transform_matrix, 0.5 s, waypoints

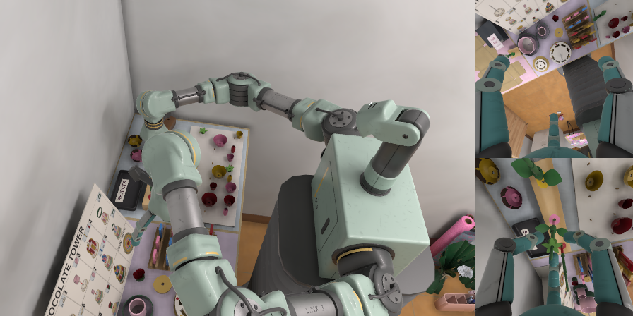R 573 -362 168, 0 0 -100, -67 74 0, 38, tips 0 -27 146, 23 13 146, -24 13 147. L 446 99 519, 0 0 -100, 0 -100 0, 142, tips 0 82 147, 71 -41 147, -71 -41 147. Base. Camera 381 515 1291, -6 -62 -78, -99 -4 11
right matrix: -0.744 -0.669 0.000 0.573 -0.669 0.744 0.002 -0.362 -0.001 0.001 -1.000 0.168; gripper: 0.038; thumb: 0.000 -0.027 0.146; index: 0.023 0.013 0.146; middle: -0.024 0.013 0.147
left matrix: 1.000 0.003 -0.003 0.446 0.003 -1.000 0.001 0.099 -0.003 -0.001 -1.000 0.519; gripper: 0.142; thumb: 0.000 0.082 0.147; index: 0.071 -0.041 0.147; middle: -0.071 -0.041 0.147
base: 0.000 0.000 0.000

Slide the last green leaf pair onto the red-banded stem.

right matrix: -0.744 -0.669 0.000 0.574 -0.669 0.744 0.002 -0.359 -0.001 0.001 -1.000 0.210; gripper: 0.023; thumb: 0.000 -0.017 0.147; index: 0.015 0.009 0.147; middle: -0.015 0.008 0.147
left matrix: 1.000 0.003 -0.002 0.446 0.003 -1.000 0.000 0.099 -0.002 0.000 -1.000 0.520
base: 0.000 0.000 -0.001
